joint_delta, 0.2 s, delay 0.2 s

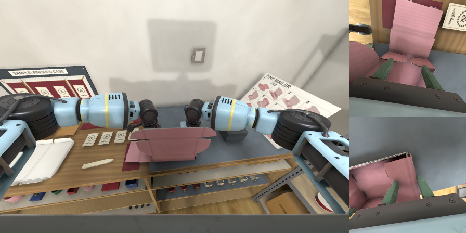R joints 90 21 -95 84 83 -80 -118, 486 -83 80, 0 1 -100, 3 -100 -1, 49. L joints 100 25 -108 92 90 -72 -21, 469 107 89, 2 0 -100, 100 3 1, 75. Torso joints 511. Base. Head 0 41. Camera 104 0 584, 75 0 -66, 0 -100 0

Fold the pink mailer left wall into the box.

R477494479479485533492494 L495502497499494506499503 B500500500
